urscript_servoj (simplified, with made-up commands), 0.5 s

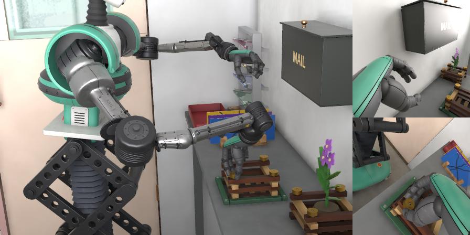R joints 48 42 -43 87 92 -94 -87, 450 -185 87, 0 0 -100, -47 88 0, 19, tips 16 30 124, 24 63 126, 6 64 126, -10 40 64, -21 39 58. L joints 39 72 -34 112 115 -30 -5, 520 170 291, 11 -70 -71, -85 30 -43, 32, tips 15 -23 124, 24 -71 125, 6 -70 125, -10 -40 66, -21 -39 59. Torso joints 249. Base. Camera 402 -1432 641, -8 95 -29, 100 8 -4
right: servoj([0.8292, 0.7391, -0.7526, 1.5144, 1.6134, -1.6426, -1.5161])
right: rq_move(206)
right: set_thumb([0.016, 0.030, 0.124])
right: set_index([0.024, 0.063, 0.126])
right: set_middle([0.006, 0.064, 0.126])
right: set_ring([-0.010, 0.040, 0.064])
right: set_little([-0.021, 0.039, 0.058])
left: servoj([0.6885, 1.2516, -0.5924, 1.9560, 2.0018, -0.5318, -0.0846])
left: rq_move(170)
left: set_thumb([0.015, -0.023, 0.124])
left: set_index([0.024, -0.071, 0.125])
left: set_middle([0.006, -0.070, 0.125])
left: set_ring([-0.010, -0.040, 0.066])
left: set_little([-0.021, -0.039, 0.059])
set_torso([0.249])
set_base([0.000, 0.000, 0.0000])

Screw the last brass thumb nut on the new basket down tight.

right: servoj([0.5135, 0.9730, -0.5913, 1.9170, 1.3416, -1.0863, -0.5573])
right: rq_move(246)
right: set_thumb([0.016, 0.039, 0.122])
right: set_index([0.024, 0.060, 0.125])
right: set_middle([0.006, 0.058, 0.123])
right: set_ring([-0.010, 0.040, 0.059])
right: set_little([-0.021, 0.039, 0.053])
left: set_index([0.024, -0.070, 0.125])
